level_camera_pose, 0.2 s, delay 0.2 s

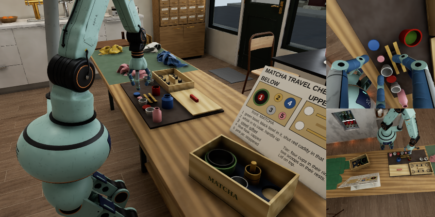R -136 488 1188, -1 100 0, 84 1 -54, 62, tips 0 -39 147, 34 19 147, -34 20 147. Base. Camera 583, -1 47 88, 100 2 0
R466622547499600500584501446062t500500500i500500500m500500500 B500500500

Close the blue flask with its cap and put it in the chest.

R461631556498600501580502441062
